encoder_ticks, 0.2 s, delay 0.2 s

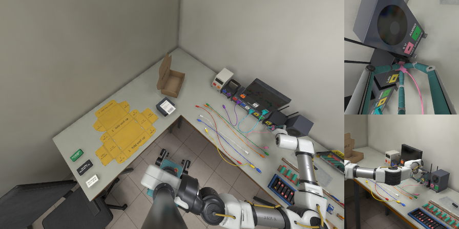R joints 110 79 -108 82 -113 44 40, 708 -611 49, 65 -27 -71, -64 32 -70, 13, tips 0 -11 198, 12 6 198, -12 7 199. Torso joints 232. Base. Camera 158 16 930, 34 16 -93, 42 -91 0
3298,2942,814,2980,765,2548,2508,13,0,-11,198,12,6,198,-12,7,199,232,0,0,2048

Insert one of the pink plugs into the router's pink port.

3298,2946,817,2990,751,2547,2521,13,0,-32,201,3,4,195,-4,1,195,233,0,0,2048
